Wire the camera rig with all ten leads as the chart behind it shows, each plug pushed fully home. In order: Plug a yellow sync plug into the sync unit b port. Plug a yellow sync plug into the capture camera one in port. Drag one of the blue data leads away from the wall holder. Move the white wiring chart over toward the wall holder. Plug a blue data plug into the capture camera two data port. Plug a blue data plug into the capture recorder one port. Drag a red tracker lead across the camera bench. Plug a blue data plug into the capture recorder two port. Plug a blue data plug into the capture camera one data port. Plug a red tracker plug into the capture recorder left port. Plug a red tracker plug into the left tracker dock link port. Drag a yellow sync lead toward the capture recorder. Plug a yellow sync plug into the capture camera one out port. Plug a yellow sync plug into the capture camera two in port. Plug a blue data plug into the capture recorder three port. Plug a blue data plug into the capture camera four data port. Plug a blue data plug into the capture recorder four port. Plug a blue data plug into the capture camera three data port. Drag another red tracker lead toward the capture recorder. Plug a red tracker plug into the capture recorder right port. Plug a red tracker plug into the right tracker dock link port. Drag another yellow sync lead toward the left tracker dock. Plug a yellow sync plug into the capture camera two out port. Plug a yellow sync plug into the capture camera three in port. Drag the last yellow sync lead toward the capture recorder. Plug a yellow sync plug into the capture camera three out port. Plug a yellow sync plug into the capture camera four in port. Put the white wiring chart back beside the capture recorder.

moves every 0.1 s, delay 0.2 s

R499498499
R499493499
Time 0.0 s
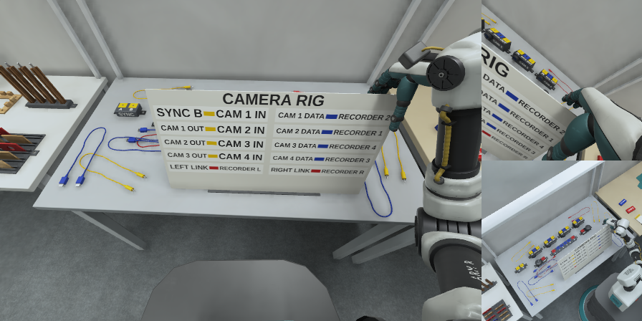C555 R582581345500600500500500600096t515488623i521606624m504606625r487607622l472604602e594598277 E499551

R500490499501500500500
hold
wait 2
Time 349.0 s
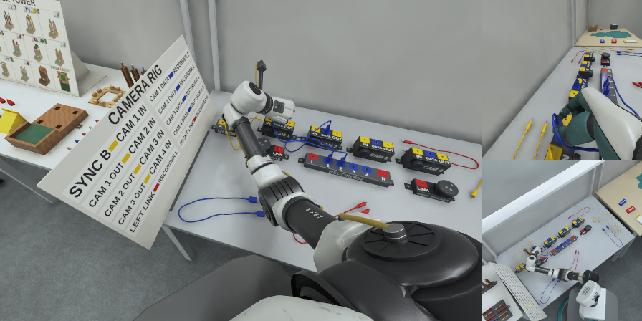C553 R543626405519575563596498474000t515535625i517557626m506545562r490543556l479542550e528613307 E471550

R498505499503509502500
R497510499505516503500
R497512499505514503500
R499508499
R501506498
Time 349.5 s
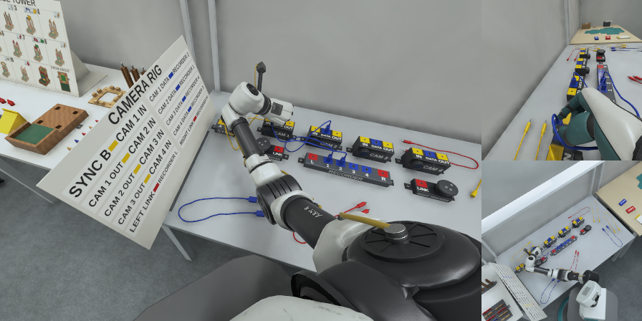C553 R543629405525573563592501462000t515535625i517557626m506545562r490543556l479542550e524611309 E471550

R501505498
R500504498
R499502499
R499501499t501517494i502482493
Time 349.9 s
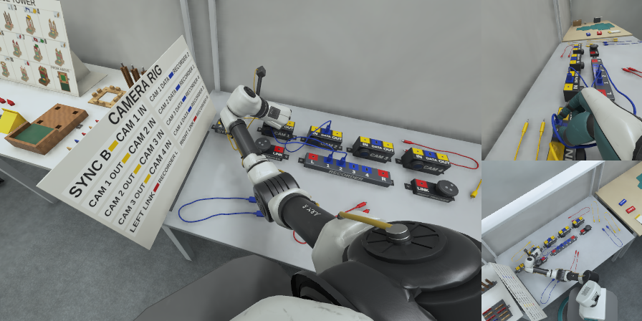C553 R543632405526572564591503460000t515535625i517557626m506545562r490543556l479542550e524611309 E471550

R500501499t502520493i503480492
Rt502523491i504477490
Rt502525490i502474488
Rt502528488i500472486
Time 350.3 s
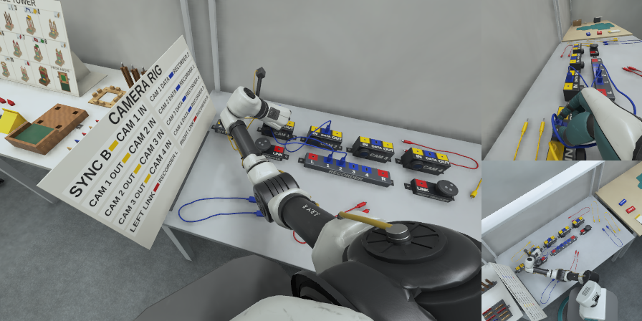C553 R543633405526572564591503460000t516536625i522556627m506545562r490543556l479542550e524611309 E471550

Rt504530487i504470485
Rt504530487
R499501499
R499502499t504531486i506469484
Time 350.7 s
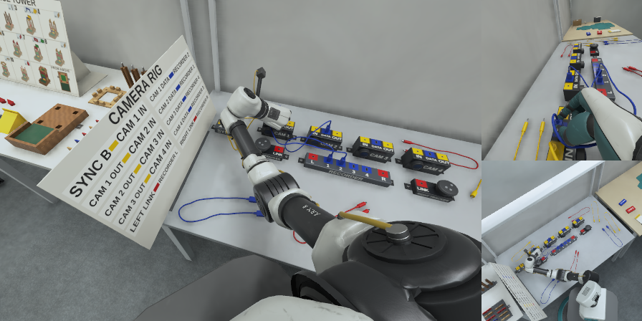C553 R543632405526572564591503460000t515536625i516556626m506545562r490543556l479542550e525611309 E471550

R499504498
R499506498
R499507498
R499507498
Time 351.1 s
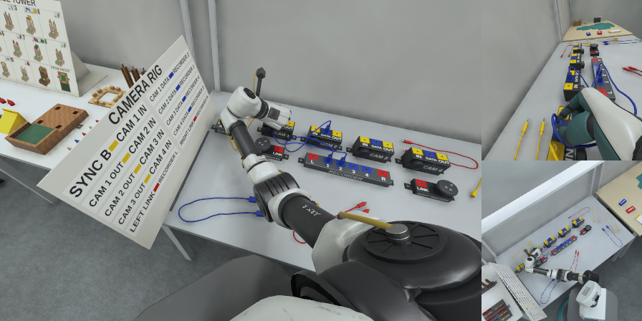C553 R543633405527572564591502460000t515536625i517556626m506545562r490543556l479542550e525611309 E471550

R499507498
hold
hold
R499509498t504535483i507465480
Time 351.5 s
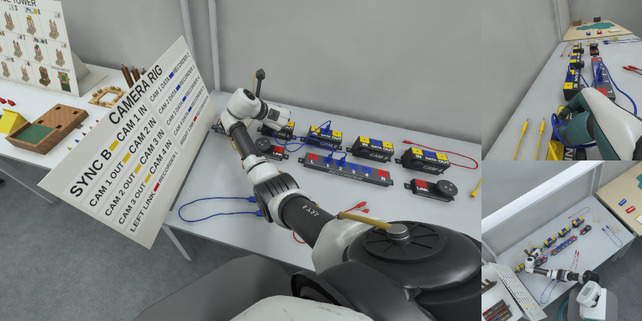C553 R543633406527571565591503459000t515536625i517556626m506545562r490543556l479542550e524611309 E471550

R499511498t505538480i508462477
R499513498t505539479i508461476
R499511498
R499512497
hold
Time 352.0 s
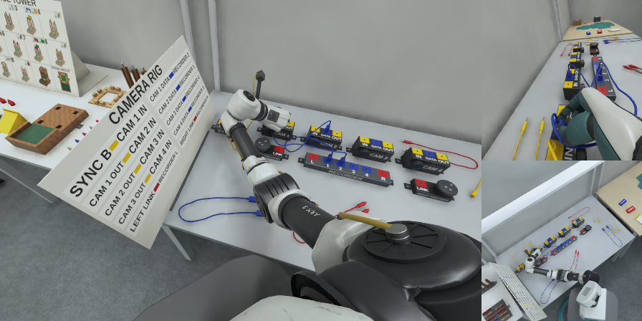C553 R543634406527571565591503459000t516536624i516556626m506545562r490543556l479542550e524612309 E471550

R499512498
hold
R499512498
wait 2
R499504498t504535482i507465480m500500501r499500501l500500501
R499498499t501518492i503482491m500500504r500499504l501499503
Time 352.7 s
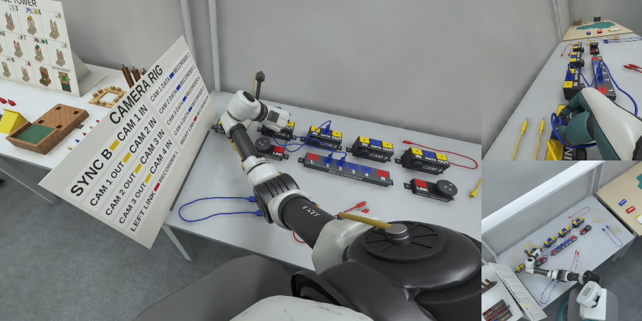C553 R543635406527571565591503460000t516536624i517556626m506545562r490543556l479542550e525612309 E471550

R499497499t499497499i499504498m500499508r500498508l501498507
Rt499489500i498512499m500499509r500499505l500499505
Rt499488501i497513500m500499507l500499503
Rt499489500r500500502l500500502
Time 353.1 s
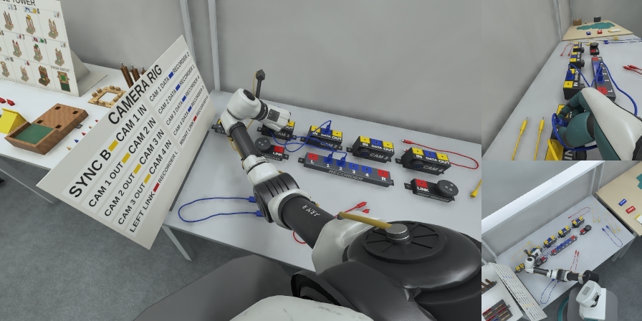C553 R543634405526573564591502460005t515533624i516561625m507544570r490541562l479540556e524611308 E471550

Ri500503500
Rt500496500i500499500r500500502l500500502
Rt500498500r500500502
hold
